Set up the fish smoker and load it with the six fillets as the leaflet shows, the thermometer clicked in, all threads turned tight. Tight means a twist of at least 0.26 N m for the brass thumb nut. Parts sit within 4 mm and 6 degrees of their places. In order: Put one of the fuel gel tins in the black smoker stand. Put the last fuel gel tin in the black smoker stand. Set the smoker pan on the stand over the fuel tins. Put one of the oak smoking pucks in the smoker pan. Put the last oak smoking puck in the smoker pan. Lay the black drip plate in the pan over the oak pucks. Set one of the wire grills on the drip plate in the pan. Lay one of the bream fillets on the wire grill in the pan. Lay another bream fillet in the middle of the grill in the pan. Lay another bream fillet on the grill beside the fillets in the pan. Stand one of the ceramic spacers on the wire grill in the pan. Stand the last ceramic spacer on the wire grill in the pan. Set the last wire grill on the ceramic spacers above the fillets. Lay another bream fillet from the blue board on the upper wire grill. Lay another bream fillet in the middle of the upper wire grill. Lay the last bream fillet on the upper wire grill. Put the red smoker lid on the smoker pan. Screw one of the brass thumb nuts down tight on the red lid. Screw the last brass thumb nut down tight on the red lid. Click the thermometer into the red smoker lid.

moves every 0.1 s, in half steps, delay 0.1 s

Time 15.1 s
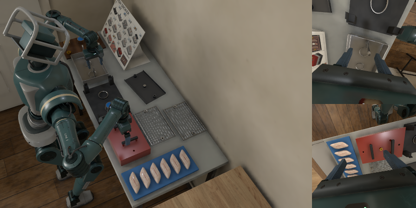C551 R472826464500600500454500589110e435781400 L419852607500600500411500455066e358800650

L457490602
L456490600
L456488600
L457488602
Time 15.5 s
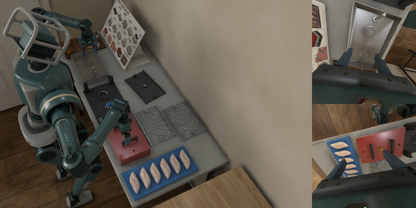C551 R472826464500600500455500589110e435781400 L410849629500600500411500454066e337796649

L457490602
L457490602
L456490600
L456490600
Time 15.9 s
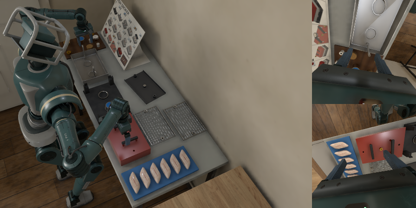C551 R472826464500600500454500589110e435781400 L400847652500600500411500454066e325793645

L456496600
L456506600
L460526594
L464548582
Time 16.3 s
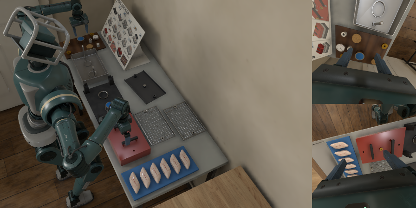C551 R472826464500600500454500589110e435781400 L391846674500600499411500454066e322792644

L475572559
L485584535
L496572517
L500550504
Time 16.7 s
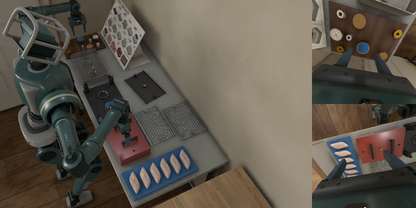C551 R472826464500600500454500589110e435781400 L385860687500600499411500454066e324794645

L502526499
hold
hold
hold
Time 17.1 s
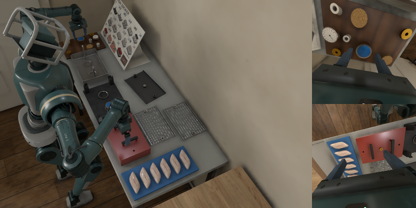C551 R472826464500600500454500589110e435781400 L385867688500600500411500454066e325795645

L500514500
L503530501501500502500
L503534501
L500530500
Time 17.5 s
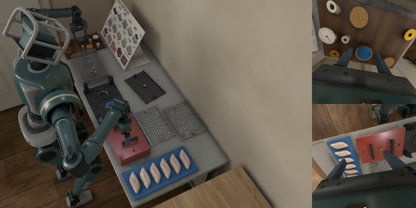C551 R472826464500600500454500589110e435781400 L385871688499600500411500454066e326796645

L500518500
L500506500
hold
L500498500500500500480
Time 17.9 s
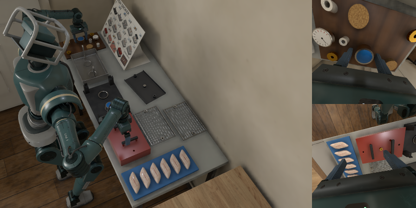C551 R472826464500600500454500589110e435781400 L385875688499600500411499454066e327797646

hold
hold
L500500500
hold
